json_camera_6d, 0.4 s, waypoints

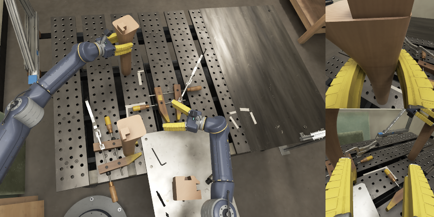R 23 29 998, -93 -23 30, 34 -85 41, 104. L -188 -344 1086, 70 -40 60, 64 71 -27, 61. Camera 1198, 14 -38 -91
{"right": {"position": [0.023, 0.029, 0.998], "rotation": [-0.158, -0.479, -0.863, 0.339, -0.848, 0.409], "gripper": 0.104}, "left": {"position": [-0.188, -0.344, 1.086], "rotation": [0.317, -0.574, -0.755, 0.644, 0.714, -0.273], "gripper": 0.061}}

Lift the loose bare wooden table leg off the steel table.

{"right": {"position": [0.023, 0.029, 0.998], "rotation": [-0.158, -0.479, -0.863, 0.339, -0.848, 0.408], "gripper": 0.104}, "left": {"position": [-0.167, -0.310, 1.038], "rotation": [0.339, -0.552, -0.762, 0.563, 0.768, -0.306], "gripper": 0.040}}
